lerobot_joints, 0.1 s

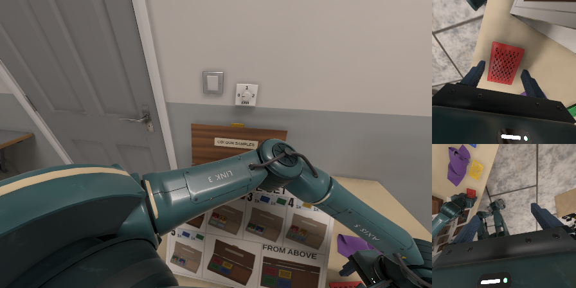R joints 168 70 -135 102 -61 115 -131, 333 -400 415, 0 0 -100, -34 -94 0, 110. L joints 88 -19 -116 64 -80 67 33, 402 -157 30, 0 0 -100, 74 67 0, 78. Torso joints 359. Base. Head 40 33. Camera 98 57 547, 64 54 -55, 64 -77 0
{"right_j1.pos": 167.7, "right_j2.pos": 69.7, "right_j3.pos": -134.8, "right_j4.pos": 102.1, "right_j5.pos": -61.1, "right_j6.pos": 114.8, "right_j7.pos": -131.2, "right_grip.pos": 100, "left_j1.pos": 87.8, "left_j2.pos": -18.7, "left_j3.pos": -116.0, "left_j4.pos": 63.5, "left_j5.pos": -80.0, "left_j6.pos": 66.6, "left_j7.pos": 32.9, "left_grip.pos": 71, "t1.pos": 358.9, "forward.pos": 0.0, "left.pos": 0.0, "turn_left.pos": 0.0, "pan.pos": 40.0, "tilt.pos": 33.1}

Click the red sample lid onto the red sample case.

{"right_j1.pos": 167.8, "right_j2.pos": 69.6, "right_j3.pos": -134.8, "right_j4.pos": 101.9, "right_j5.pos": -60.9, "right_j6.pos": 114.9, "right_j7.pos": -131.3, "right_grip.pos": 100, "left_j1.pos": 85.6, "left_j2.pos": -18.8, "left_j3.pos": -116.1, "left_j4.pos": 62.3, "left_j5.pos": -81.9, "left_j6.pos": 66.3, "left_j7.pos": 32.7, "left_grip.pos": 71, "t1.pos": 357.6, "forward.pos": 0.0, "left.pos": 0.0, "turn_left.pos": 0.0, "pan.pos": 39.9, "tilt.pos": 33.0}
